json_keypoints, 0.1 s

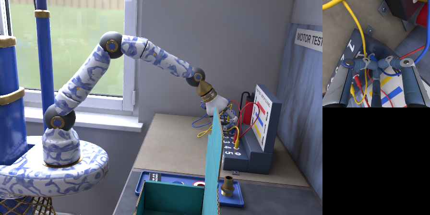R 712 112 75, 65 3 -76, 76 9 65, 2, tips 0 -4 129, 9 7 132, -10 6 132. Base. Camera 531 -1001 496, -9 95 -31, 99 11 6
{"arm": {"points": [634.7, 108.5, 167.0, 703.8, 111.1, 68.4, 720.5, 113.1, 82.6], "thumb": [0.0, -4.2, 129.3], "index": [9.2, 6.6, 131.9], "middle": [-9.5, 6.3, 132.4]}, "base": [0.0, 0.0, 0.000]}

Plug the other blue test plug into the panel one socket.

{"arm": {"points": [636.9, 108.6, 164.9, 705.3, 111.0, 65.8, 720.7, 112.8, 78.5], "thumb": [0.0, -3.0, 128.6], "index": [0.7, 0.4, 126.9], "middle": [1.7, -0.7, 125.8]}, "base": [0.2, 0.0, 0.000]}
